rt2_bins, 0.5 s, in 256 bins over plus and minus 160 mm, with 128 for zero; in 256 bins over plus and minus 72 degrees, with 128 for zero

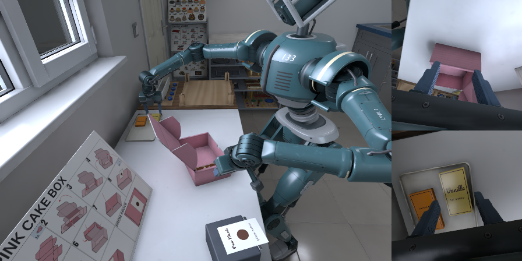R 539 -434 59, -7 -20 -98, -95 32 0, 61. L 415 202 128, 0 -58 -82, 100 0 0, 57. Base. Camera 675 696 641, -26 -80 -54, -94 34 -4

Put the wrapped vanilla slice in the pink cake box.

0 124 121 104 128 128 128 113 128 128 128 128 128 128 123 128 128 128
